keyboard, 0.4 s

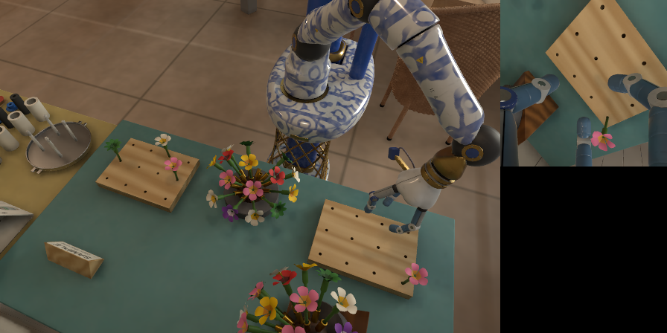R 307 669 354, -35 94 -3, 94 34 -7, 61, tips 0 -39 147, 33 19 147, -33 20 147. Base. Camera 867, -1 81 59, 100 1 0

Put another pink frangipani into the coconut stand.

> d48 f7 s71 e3 l12
